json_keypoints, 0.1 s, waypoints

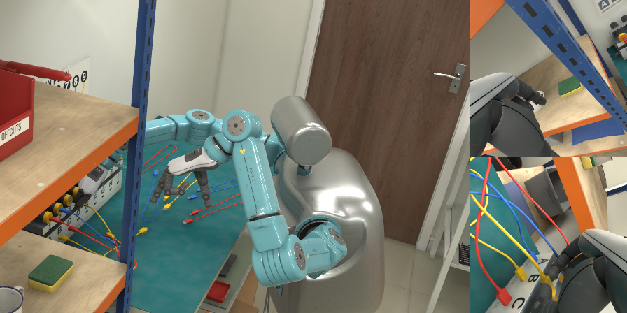R 734 -113 909, 36 -15 -92, 35 94 -1, 2, tips 18 35 107, 18 57 108, 7 46 62. L 475 299 1210, 0 0 -100, -100 0 0, 72, tips 15 12 123, 16 -105 124, 6 -44 74. Base. Camera 565 1471 1938, -14 -88 -46, -99 9 14
{"right": {"points": [690.3, -95.5, 1019.8, 730.1, -123.0, 909.4, 737.6, -102.8, 909.2], "thumb": [18.3, 34.9, 106.6], "index": [18.3, 57.4, 108.4], "middle": [6.6, 45.6, 62.2]}, "left": {"points": [474.9, 299.3, 1330.3, 429.2, 299.3, 1210.2, 521.1, 299.2, 1210.4], "thumb": [15.2, 12.3, 123.0], "index": [15.5, -105.4, 123.8], "middle": [6.1, -43.8, 74.3]}, "base": [0.0, 0.0, 0.000]}

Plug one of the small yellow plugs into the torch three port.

{"right": {"points": [690.9, -95.7, 1019.9, 731.0, -122.7, 909.6, 738.0, -104.0, 909.3], "thumb": [18.6, 44.9, 101.6], "index": [20.3, 47.4, 103.3], "middle": [6.6, 45.1, 62.0]}, "left": {"points": [475.3, 299.2, 1330.1, 429.2, 299.2, 1210.2, 521.2, 299.2, 1210.1], "thumb": [15.2, 12.0, 123.1], "index": [15.9, -105.7, 124.2], "middle": [6.1, -43.8, 74.2]}}
